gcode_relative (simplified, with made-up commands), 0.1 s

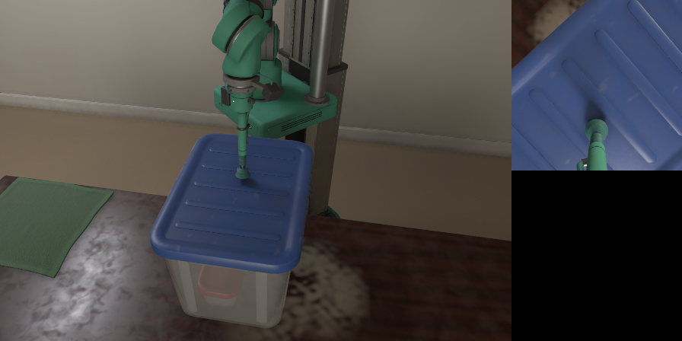R 444 493 259, 3 3 -100, 97 23 4, 40. Camera 836 1122 844, -44 -65 -61, -83 56 0

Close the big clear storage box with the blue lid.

G91 G1 X-3.3 Y-3.1 Z12.7 A2.7 B-2.4 C-0.1 S40.0
